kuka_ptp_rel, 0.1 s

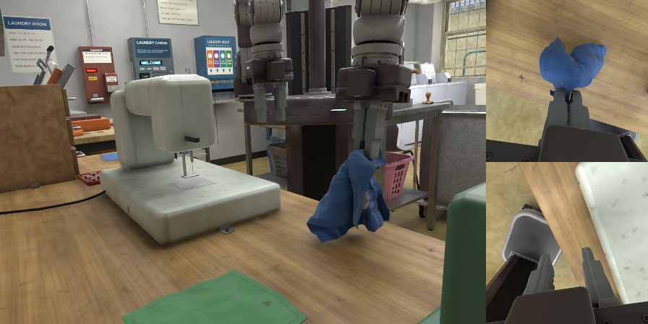R joints -19 7 26 106 1 38 -18, 387 -72 962, 3 2 -100, 60 -80 0, 36. L joints -6 46 11 65 5 49 -28, 603 116 925, 13 -8 -99, -52 -86 0, 7. Torso joints 675. Camera 1152 81 1029, -94 -28 -21, -27 96 -6

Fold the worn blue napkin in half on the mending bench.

R: PTP_REL {A1 -0.02, A2 -0.07, A3 0.01, A4 0.06, A5 -0.01, A6 -0.02, A7 0.02}
L: PTP_REL {A1 -1.51, A2 0.16, A3 0.75, A4 0.64, A5 -0.74, A6 -1.04, A7 1.90}
L: GRIP(4.7)
